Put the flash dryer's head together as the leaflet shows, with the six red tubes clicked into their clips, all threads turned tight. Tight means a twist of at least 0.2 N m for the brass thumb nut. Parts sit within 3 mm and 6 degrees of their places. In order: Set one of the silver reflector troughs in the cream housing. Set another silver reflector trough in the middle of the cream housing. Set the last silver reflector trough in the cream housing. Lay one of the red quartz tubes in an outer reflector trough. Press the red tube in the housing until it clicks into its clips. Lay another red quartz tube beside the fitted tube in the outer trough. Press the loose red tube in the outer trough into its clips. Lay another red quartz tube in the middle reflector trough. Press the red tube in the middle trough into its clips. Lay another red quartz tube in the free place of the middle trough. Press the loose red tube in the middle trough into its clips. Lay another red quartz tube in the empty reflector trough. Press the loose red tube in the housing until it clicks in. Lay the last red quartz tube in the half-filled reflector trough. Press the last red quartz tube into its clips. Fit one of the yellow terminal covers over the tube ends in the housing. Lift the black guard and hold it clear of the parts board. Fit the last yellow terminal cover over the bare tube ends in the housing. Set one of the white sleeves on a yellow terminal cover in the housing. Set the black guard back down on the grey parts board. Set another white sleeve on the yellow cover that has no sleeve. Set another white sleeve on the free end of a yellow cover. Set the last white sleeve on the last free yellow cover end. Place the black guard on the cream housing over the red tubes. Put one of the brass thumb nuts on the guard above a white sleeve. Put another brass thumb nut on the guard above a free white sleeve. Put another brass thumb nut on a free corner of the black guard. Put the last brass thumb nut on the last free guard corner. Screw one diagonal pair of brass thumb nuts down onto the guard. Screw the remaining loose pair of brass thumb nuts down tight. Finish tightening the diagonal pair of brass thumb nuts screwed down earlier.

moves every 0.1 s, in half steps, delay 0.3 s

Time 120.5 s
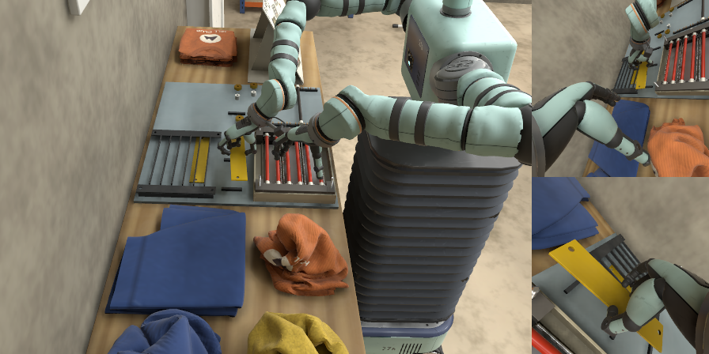C542 R490713511500600501401500490022t514515591i514563591m505538553e530637580 L522669451500600500577500436081t513510603i518411604m503410605e603612404

R536494487500462500500
R535494486500462500500e499494507
R535494486499464499500
R536492487499464499500
R536494487499462499500
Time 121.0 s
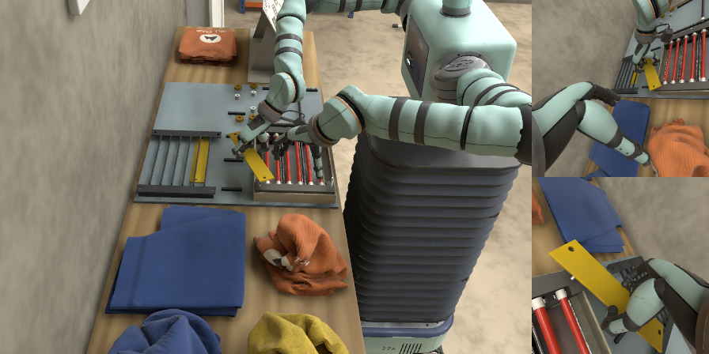C542 R499711507500600501412500452022t514515591i514563591m505538553e529636586 L522669451500600500577500436081t513510603i518411604m503410605e603612404

R535494486500462500500
R536494487500462500500
R536494487499462499500
R535494486499464499500
R535494486499464499500
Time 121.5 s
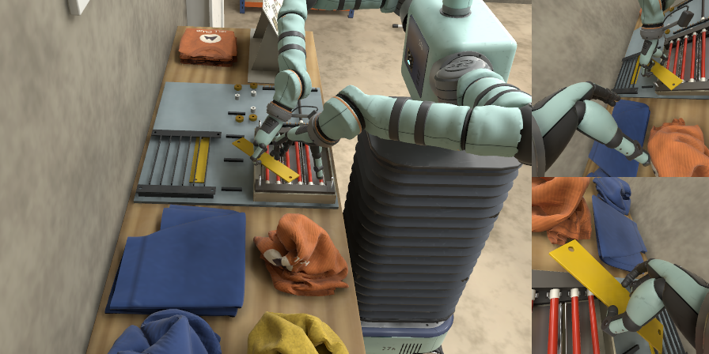C542 R508710503500600501432500427022t514515591i514563591m505538553e529635588 L522669451500600500577500436081t513510603i518411604m503410605e603612404

R536494487500462500500e502482486
R536492487500462500500
R536492487499462499500
R536494487499462499500
R528496491500464500500
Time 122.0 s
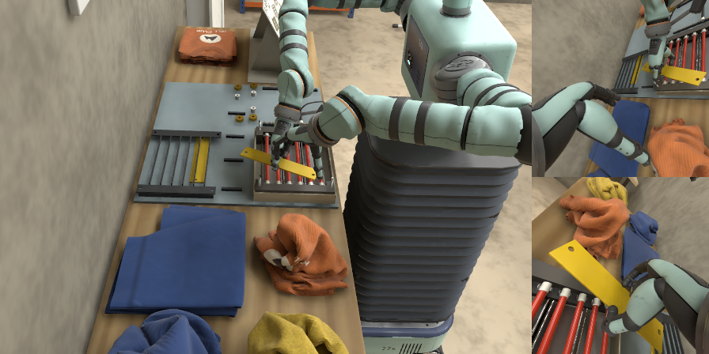C542 R517709499500600500462500407022t514515591i514563591m505538553e529632587 L522669451500600500577500436081t513510603i518411604m503410605e603612404

R522500494500466500500
R521512495500478500500
R518522495500490500500
R511514497
hold
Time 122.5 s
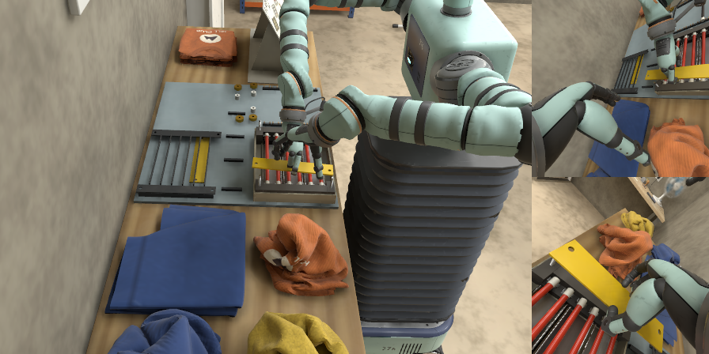C542 R525709495500600500496500400022t514515591i514563591m505538553e529632584 L522669451500600500577500436081t513510603i518411604m503410605e603611404

hold
R503502503501502499500
R504508504503504497500
R503512503
R501514501
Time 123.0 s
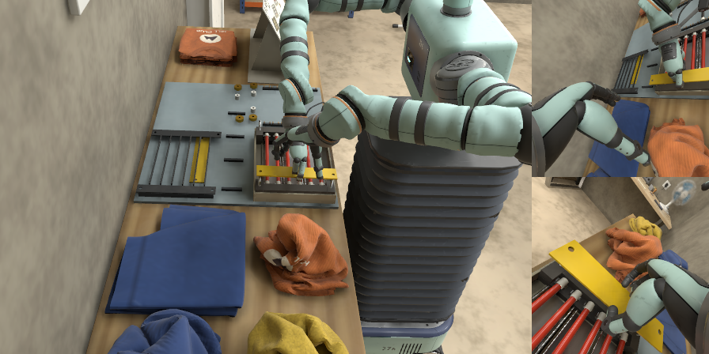C542 R527712494500600500500500400022t514515591i514563591m505538553e529635583 L522669451500600500577500436081t513510603i518411604m503410605e603611404

R503512503
R503510503
R503506503
hold
hold
